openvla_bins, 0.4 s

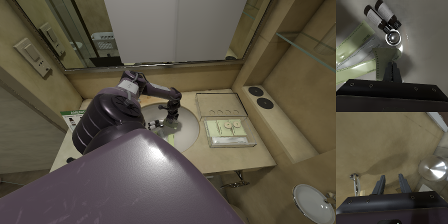R 346 496 384, 80 21 57, -49 77 40, 36. L 21 74 951, -7 57 82, 38 -74 55, 1. Base. Head 57 52. Camera 1495, 0 -61 -79

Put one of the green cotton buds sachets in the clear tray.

128 128 128 128 128 128 83 129 129 128 128 128 128 1 128 128 128 128 128
